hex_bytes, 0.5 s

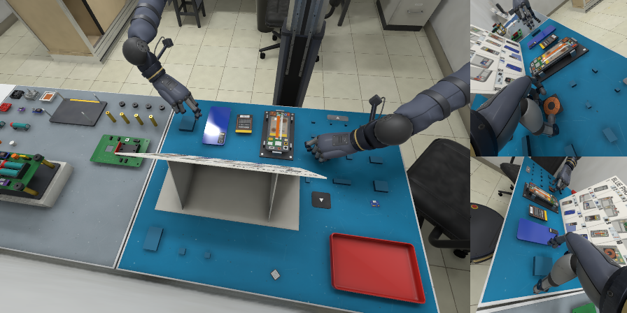R -203 587 527, 1 100 0, 84 -1 -55, 94, tips 15 -8 124, 24 101 126, 6 102 125, -10 40 66, -21 39 60. L 245 633 363, 2 99 11, 98 0 -18, 30, tips 16 -16 107, 16 -78 107, 6 -44 73, -10 -41 64, -22 -40 57. Base. Camera 649, -5 87 49, 100 5 0

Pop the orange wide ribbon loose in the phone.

80080080080080080003D80080080080080080080080080080080080080080080083C7B26E880B7FC72FB677FC7EE7F380281B80080080080080080D81A80B812824800800800
